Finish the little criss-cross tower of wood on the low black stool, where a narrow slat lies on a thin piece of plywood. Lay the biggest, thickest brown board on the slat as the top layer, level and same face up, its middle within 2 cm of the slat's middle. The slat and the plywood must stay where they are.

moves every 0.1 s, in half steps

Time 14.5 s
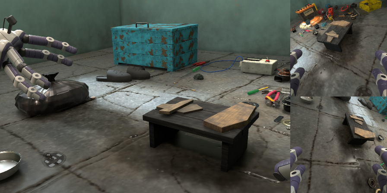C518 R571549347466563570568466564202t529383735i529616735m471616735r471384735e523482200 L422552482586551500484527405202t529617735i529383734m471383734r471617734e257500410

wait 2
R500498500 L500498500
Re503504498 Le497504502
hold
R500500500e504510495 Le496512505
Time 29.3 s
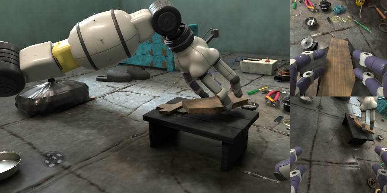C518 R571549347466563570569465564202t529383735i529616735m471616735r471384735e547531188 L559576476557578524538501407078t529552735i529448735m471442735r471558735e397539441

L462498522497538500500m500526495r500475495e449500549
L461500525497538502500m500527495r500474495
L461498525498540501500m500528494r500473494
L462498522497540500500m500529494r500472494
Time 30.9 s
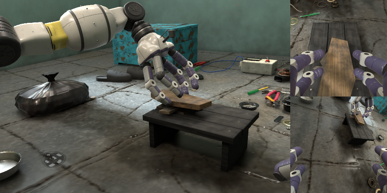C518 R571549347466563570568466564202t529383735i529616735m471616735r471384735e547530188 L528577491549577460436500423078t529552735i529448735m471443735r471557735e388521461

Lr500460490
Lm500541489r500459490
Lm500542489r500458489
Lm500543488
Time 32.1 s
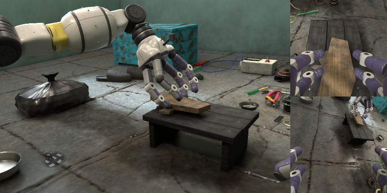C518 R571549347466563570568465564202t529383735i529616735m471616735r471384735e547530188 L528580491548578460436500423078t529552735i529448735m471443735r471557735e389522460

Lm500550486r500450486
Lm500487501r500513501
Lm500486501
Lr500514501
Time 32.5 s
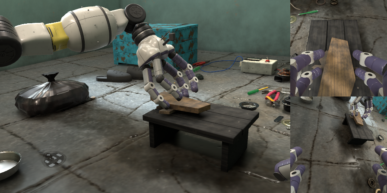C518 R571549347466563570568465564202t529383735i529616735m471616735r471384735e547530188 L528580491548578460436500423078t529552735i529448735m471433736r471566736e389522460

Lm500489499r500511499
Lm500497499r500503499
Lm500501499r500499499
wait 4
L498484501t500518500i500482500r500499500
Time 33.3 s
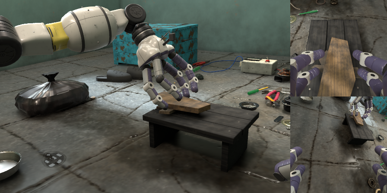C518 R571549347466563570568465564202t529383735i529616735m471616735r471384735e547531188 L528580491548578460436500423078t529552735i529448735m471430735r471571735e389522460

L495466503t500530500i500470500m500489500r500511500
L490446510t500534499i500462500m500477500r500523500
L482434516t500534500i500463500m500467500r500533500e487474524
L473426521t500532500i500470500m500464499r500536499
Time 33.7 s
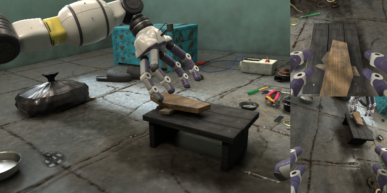C518 R571549347466563570568465564202t529383735i529616735m471616735r471384735e547531188 L526570493548579461437500423157t529591735i529408736m471408735r471593735e386519463

L465422527t500524500i500479500
L463422531t500513499i500486499
L460428533t500502500
L462438529t500503499
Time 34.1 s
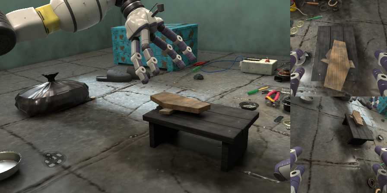C518 R571549347466563570568465564202t529383735i529616735m471616735r471384735e547531188 L518554499548579461437501422202t529615735i529384735m471383734r471617734e381514469

L472454522498502501500t500502500i500499500
L485476513
L495492503
hold
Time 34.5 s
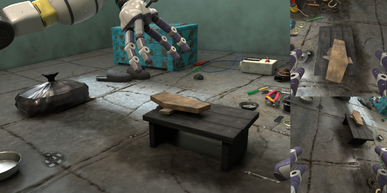C518 R571549347466563570568466564202t529383735i529616735m471616735r471384735e547531188 L514548502548578461436500423202t529617735i529383735m471383734r471617734e379511471

hold
hold
hold
hold
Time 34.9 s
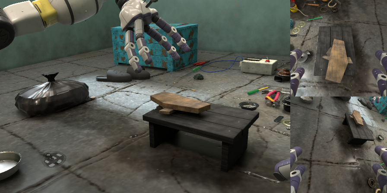C518 R571549347466563570568465564202t529383735i529616735m471616735r471384735e547531188 L514547502548578460436500423202t529617735i529383735m471383734r471617734e380511471

hold
hold
hold
hold
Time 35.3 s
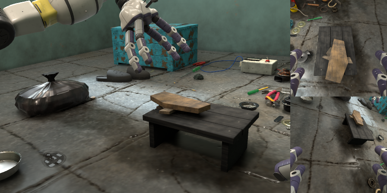C518 R571549347466563570568465564202t529383735i529616735m471616735r471384735e547531188 L514547502548579460436500423202t529617735i529383735m471383734r471617734e380511471

hold
hold
hold
hold
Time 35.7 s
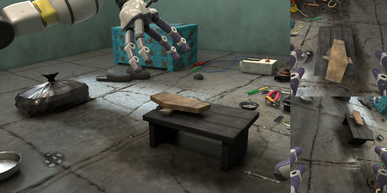C518 R571549347466563570568465564202t529383735i529616735m471616735r471384735e547531188 L514547502548579460436500423202t529617735i529383735m471383734r471617734e380511471

done
